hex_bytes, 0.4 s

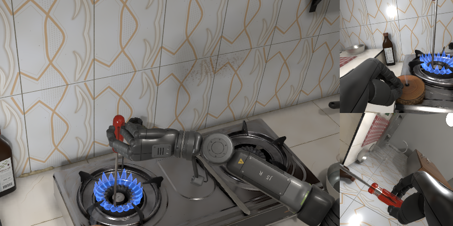R -42 743 849, -70 4 72, -72 0 -70, 17, tips 16 31 124, 23 63 125, 6 63 125, -10 43 56, -22 41 51. L -86 985 708, 10 76 64, 74 38 -56, 0, tips 14 -42 123, 22 -51 126, 4 -50 125, -13 -51 122, -28 -53 109. Base. Camera 1016, 6 63 78, 100 -9 0

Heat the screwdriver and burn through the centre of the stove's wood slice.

800800800800800800F9A800800800800800800800800800800800800800800800800800800800800800FFF800800800800800800800800800800800800800800800800800800
